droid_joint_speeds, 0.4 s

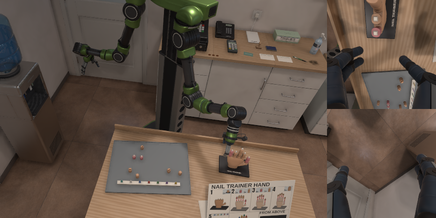R joints 59 12 79 -36 -111 -66, 248 -610 864, 0 0 -100, 100 0 0, 126, tips 0 -75 146, 12 74 147, -12 74 147. L joints 83 15 107 27 -95 139, 180 693 1042, -5 -3 -100, 84 54 -6, 69, tips 0 44 145, 12 -43 146, -12 -42 146. Torso joints 735. Base. Camera 1062 1015 2182, -52 -48 -71, -72 69 6

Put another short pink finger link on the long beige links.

[0.00, 0.00, 0.00, 0.00, 0.00, 0.00, 0.00, 0.000, 0.000, 0.000, 0.000, 0.000, 0.000, 0.000, 0.000, 0.000, -0.62, -0.45, 0.33, -0.12, 0.24, 0.17, 0.45, 0.000, 0.000, 0.000, 0.000, 0.000, 0.000, 0.000, 0.000, 0.000, 0.000, 0.000, 0.000, 0.000]
